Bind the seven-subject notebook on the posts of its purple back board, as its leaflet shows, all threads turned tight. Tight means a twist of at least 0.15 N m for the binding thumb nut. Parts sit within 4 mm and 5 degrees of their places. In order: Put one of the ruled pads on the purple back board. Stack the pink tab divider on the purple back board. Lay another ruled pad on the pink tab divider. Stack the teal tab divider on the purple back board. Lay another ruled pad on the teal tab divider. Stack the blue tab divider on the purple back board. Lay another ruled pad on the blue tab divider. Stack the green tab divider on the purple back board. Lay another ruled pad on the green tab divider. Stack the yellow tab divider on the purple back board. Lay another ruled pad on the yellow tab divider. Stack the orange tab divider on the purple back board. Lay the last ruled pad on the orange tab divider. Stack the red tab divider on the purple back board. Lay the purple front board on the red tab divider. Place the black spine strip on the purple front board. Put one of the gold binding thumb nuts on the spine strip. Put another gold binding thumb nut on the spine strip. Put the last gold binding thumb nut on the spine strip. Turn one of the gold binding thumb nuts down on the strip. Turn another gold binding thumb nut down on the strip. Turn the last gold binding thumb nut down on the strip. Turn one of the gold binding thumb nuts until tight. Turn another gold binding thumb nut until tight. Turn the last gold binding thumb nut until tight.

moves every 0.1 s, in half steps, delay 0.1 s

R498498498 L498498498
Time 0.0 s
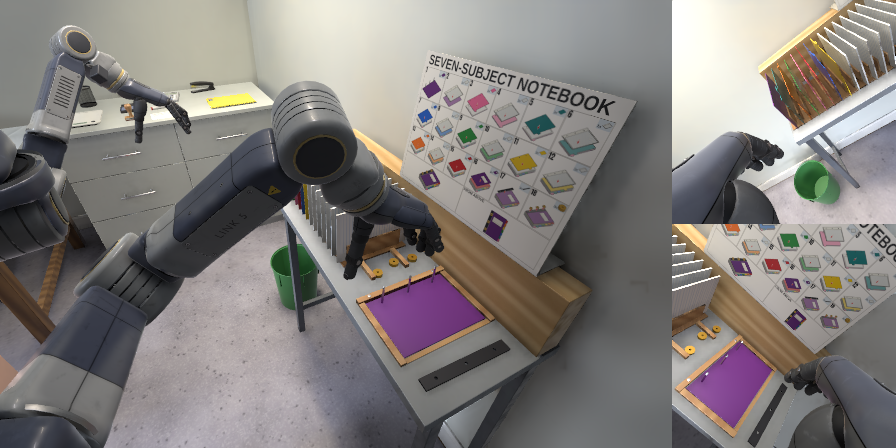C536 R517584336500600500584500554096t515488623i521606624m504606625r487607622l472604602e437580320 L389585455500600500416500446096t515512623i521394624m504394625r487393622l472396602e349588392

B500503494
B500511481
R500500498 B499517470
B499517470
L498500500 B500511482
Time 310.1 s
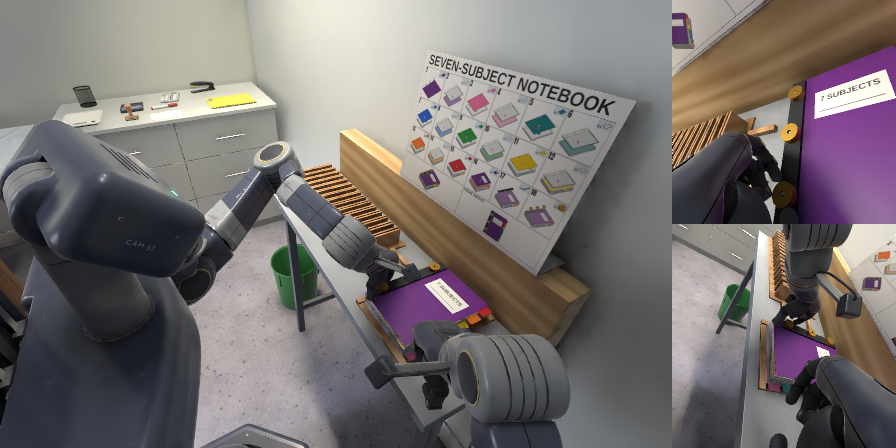C536 R532625314500600500499500600019t517524606i517570608m506544574r490541566l479539560e541625232 L524643373500600500444500417014t517474607i517433608m507457574r490460566l479461560e467591417

Li500505500
L498500502500504500500t500501500i501505500
L498500502500508500500t500500499i500503499m500500499
L498500500500522500500t500493496i501507496m500500497r500500497l500500498
L498500500500540500500t501487494i502511494
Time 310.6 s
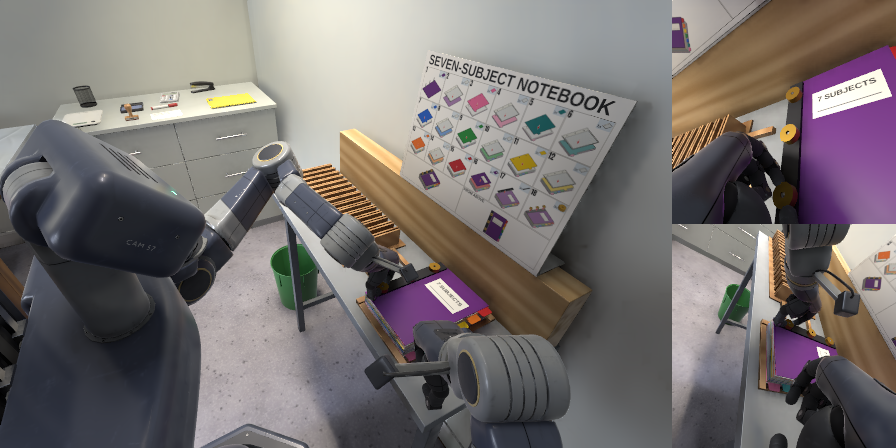C536 R532625314500600500499500600019t517524606i517570608m506544574r490541566l479539560e541625232 L524643373500600501439500421010t517473606i518437608m507457574r490460566l479461560e466591418

L498500500498566500500t501487495i502512494m500500497r500500497l501500497e444524540
L500500498498590500500t501486494i503514493m500500497r500500497l501499497
L500500498500598500500t501486494i503515493m500500497r500500497e421556550
L500500498500596500500m500500497r500500497l500500498e428548537
L498500498500594500500m500500497r500500497l500500498e445550524
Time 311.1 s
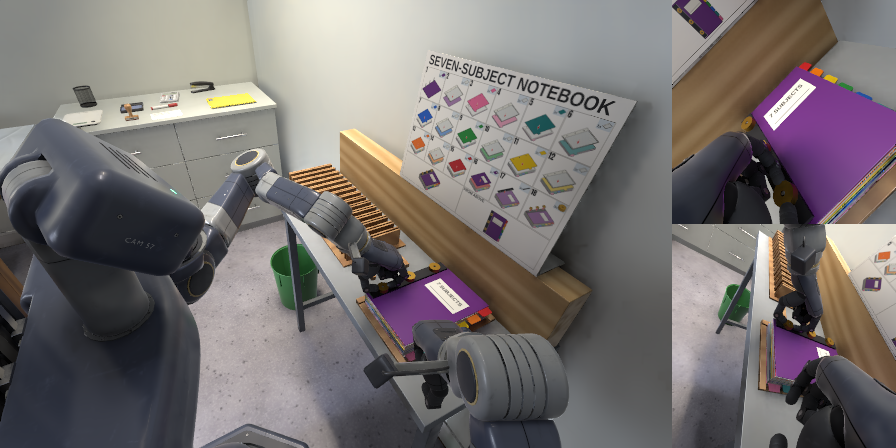C536 R532625314500600500499500600019t517524606i517570608m506544574r490541566l479539560e541625232 L524643374499600500401500483008t518470606i519437608m507457569r490460561l479460555e450600429

L498500498500592500500
L499500496498592500500i502515492m500500497r500499497l500499498
L499500496498594500500e515556497
L497500497500598500500
L497500497502602500500m500499498r499499499l500499499
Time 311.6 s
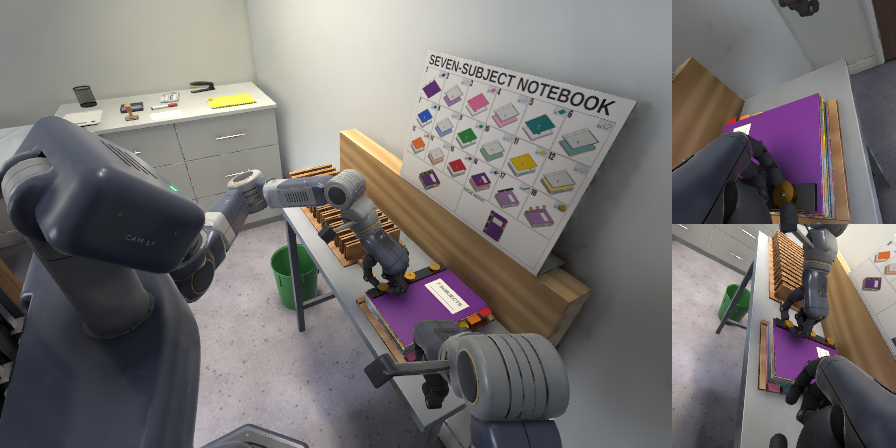C536 R532625314500600500499500600019t517524606i517570608m506544574r490541566l479539560e541625232 L525643373500600500431500573008t519470606i518437608m507457565r490459557l479459552e447617431

L495500497502604500500e570518473
L495500497500606500500e577494466
L495500497500602500500m500499499r500499499l500499499
L494500499502568500500
L494500499502526500500
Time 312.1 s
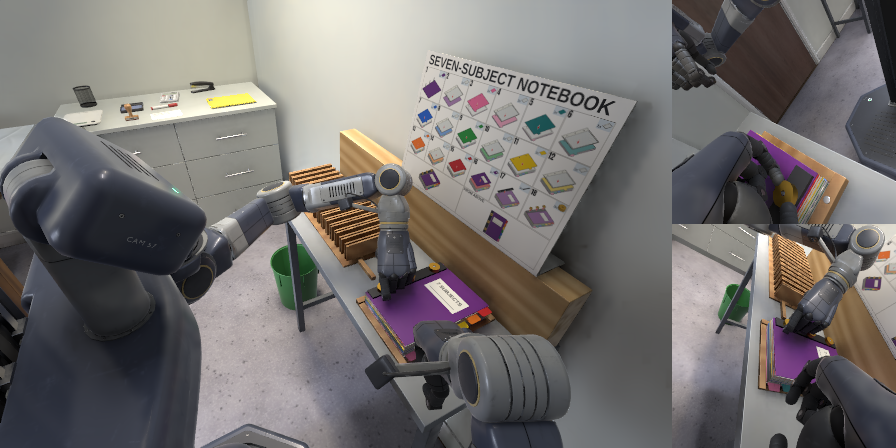C536 R532625314500600500499500600019t517524606i517570608m506544574r490541566l479539560e541625232 L525643372500600499512501599009t519470606i518437608m507455563r490458556l478458551e465618423

L494500501
Le495492503
hold
hold
L498498500500500500500
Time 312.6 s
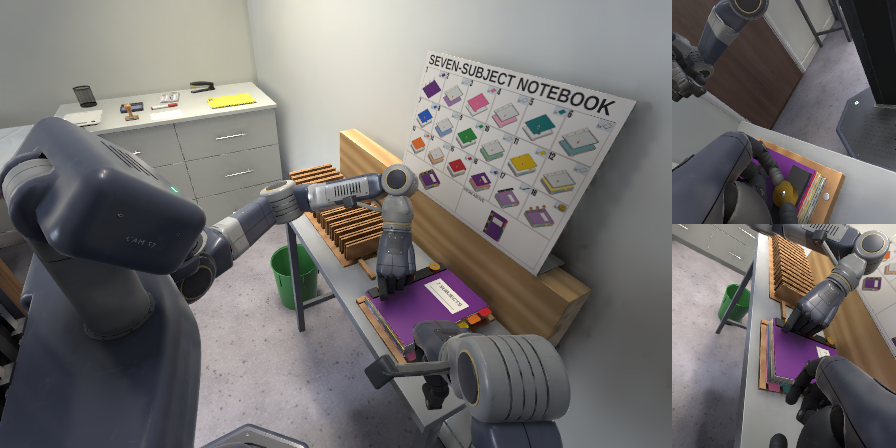C536 R532625314500600500499500600019t517524606i517570608m506544574r490541566l479539560e541625232 L525643372500600499514501599009t518470607i518437608m507455562r490457556l478458551e465617423

hold
hold
hold
L496500501502498500500t500488495i503514492
L494500501502496500500t499494498i501507497
L494500501502492500500t500501500i500499500
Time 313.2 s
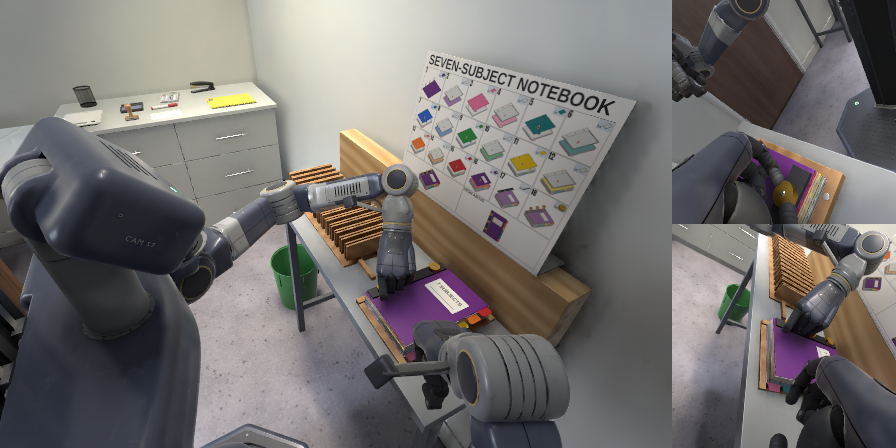C536 R532625314500600500499500600019t517524606i517570608m506544574r490541566l479539560e541625232 L525643372500600499514501599009t518470607i518437608m507455562r490457556l478458551e466617423

L494500501502482500500t501502500i500498500
L495502503502448500500t501503500i500497500
L497502503500416500500t500504500i499496500e428502537
L497500503500402498500t500506501i499493500m500501504r500502502l500501501
L497498503500400498500t499503500i499494500m500501506r500502506l501502505
